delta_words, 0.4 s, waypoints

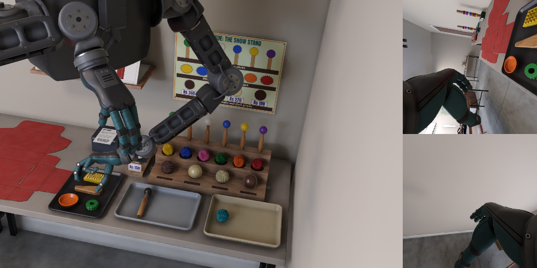R -132 502 790, 0 100 0, 68 0 -73, 96, tips 15 -12 123, 21 106 124, 4 106 125, -13 107 122. L -311 982 1227, -46 65 -61, 88 23 -41, 63, tips 15 -8 125, 24 -86 125, 6 -86 125, -10 -40 66. Base. Camera 1170, 4 53 85, 100 -7 0

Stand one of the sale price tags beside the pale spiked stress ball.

R right 0 L left 32 down 31 away 139 tipaway 5 cw 22 tipleft 1t500500500r500500501 B500500500
